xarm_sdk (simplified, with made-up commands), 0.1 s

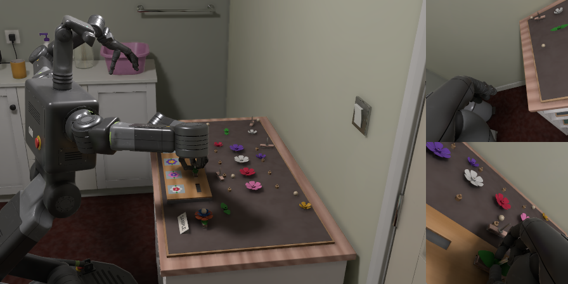R 414 -239 43, 8 -11 -99, 87 -47 12, 2, tips 17 34 106, 18 58 108, 7 44 67, -10 42 60, -22 40 54. L 401 338 264, 0 0 -100, -100 0 0, 96, tips 15 12 123, 21 -106 124, 4 -106 125, -13 -107 122, -28 -104 102. Base. Camera -379 -1551 893, 50 75 -43, 84 -54 2
right.set_servo_cartesian([413.9, -238.9, 42.8, 172.9, 3.2, 61.0])
right.set_gripper_position(21)
right.move_thumb(17.3, 33.5, 106.4)
right.move_index(18.3, 57.7, 108.1)
right.move_middle(6.5, 44.1, 67.3)
right.move_ring(-10.1, 42.0, 59.5)
right.move_little(-21.8, 40.3, 54.1)
left.set_servo_cartesian([400.5, 337.9, 264.1, -179.9, 0.1, -90.0])
left.set_gripper_position(850)
left.move_thumb(15.1, 12.0, 123.1)
left.move_index(21.1, -105.6, 124.2)
left.move_middle(4.0, -106.2, 125.3)
left.move_ring(-12.6, -106.9, 121.5)
left.move_little(-28.2, -104.4, 102.2)
base.move(0.0, 0.0, 0.0)

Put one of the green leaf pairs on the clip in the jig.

right.set_servo_cartesian([413.6, -239.1, 38.6, 172.9, 3.3, 61.0])
right.set_gripper_position(0)
right.move_thumb(17.6, 36.1, 105.1)
right.move_index(18.5, 54.5, 106.2)
right.move_middle(6.5, 44.4, 66.7)
right.move_ring(-10.3, 42.1, 58.7)
right.move_little(-21.1, 40.5, 53.8)
left.set_servo_cartesian([400.6, 337.9, 264.1, -180.0, 0.1, -90.0])
